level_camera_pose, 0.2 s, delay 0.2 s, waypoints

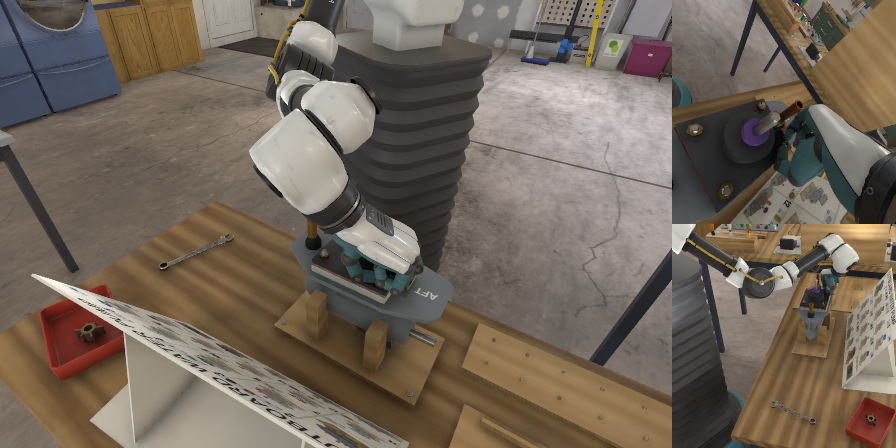R 64 371 350, -1 100 0, 100 1 -3, 1, tips 18 35 106, 18 61 107, 7 43 70, -10 40 62, -21 39 56. Base. Camera 562, 1 61 79, 100 -1 0
R516593337499600500600501497001t500500500i500500500m500500500r500500500l500500500 B500500500

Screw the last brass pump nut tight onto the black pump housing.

R516593338500600501593500462003t500498501i500502500l500500501
